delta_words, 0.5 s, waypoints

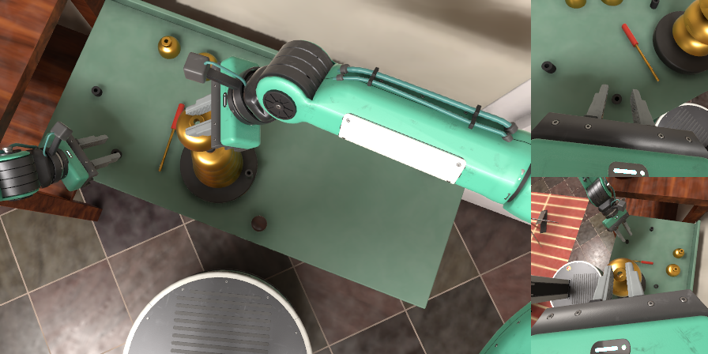R -96 693 183, -64 77 -1, -1 1 100, 20. L -324 1014 206, 52 77 38, 59 0 -81, 36. Base. Camera 1081, 1 99 14, 100 -1 0

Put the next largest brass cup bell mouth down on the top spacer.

R right 1 down 98 tipaway 0 close 20 L down 5 B500500500
